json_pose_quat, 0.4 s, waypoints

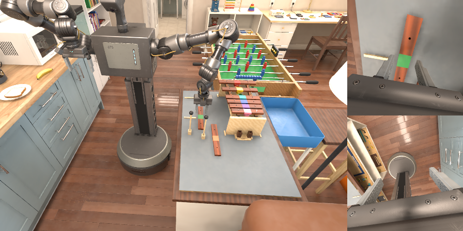R 358 -146 381, 0 0 -100, 0 -100 0, 110. L 248 512 60, 0 0 -100, -3 100 0, 50. Base. Camera 1196 444 866, -74 -9 -67, -12 99 0
{"right": {"position": [0.358, -0.146, 0.381], "rotation": [0.001, -1.000, 0.000, -0.001], "gripper": 0.110}, "left": {"position": [0.248, 0.512, 0.060], "rotation": [0.001, -0.014, 1.000, -0.002], "gripper": 0.050}, "base": [0.000, 0.000, 0.000]}

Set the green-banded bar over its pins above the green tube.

{"right": {"position": [0.359, -0.146, 0.381]}, "left": {"position": [0.248, 0.512, 0.033]}}
